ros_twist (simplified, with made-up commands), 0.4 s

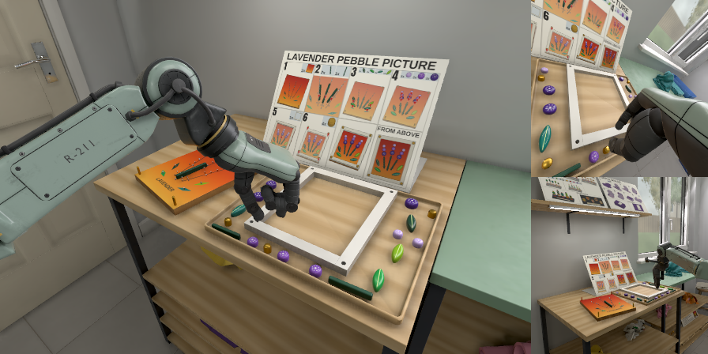R 435 -214 86, 1 1 -100, 54 -84 0, 9, tips 20 36 148, 21 76 150, 8 52 89, -14 49 79. Base. Camera 50 -395 416, 77 37 -52, 40 -91 -6

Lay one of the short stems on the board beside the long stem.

twist: {linear: {x: -0.083, y: -0.140, z: -0.025}, angular: {x: 0.00, y: 0.01, z: -0.98}}
gripper: {position: 0.009}
thumb: {thumb_x: 0.000, thumb_y: 0.000, thumb_z: 0.000}
index: {index_x: 0.000, index_y: 0.000, index_z: 0.000}
middle: {middle_x: 0.000, middle_y: 0.000, middle_z: 0.000}
ring: {ring_x: 0.000, ring_y: 0.000, ring_z: 0.000}
cmd_vel: {linear: {x: 0.000, y: 0.000}, angular: {z: 0.000}}
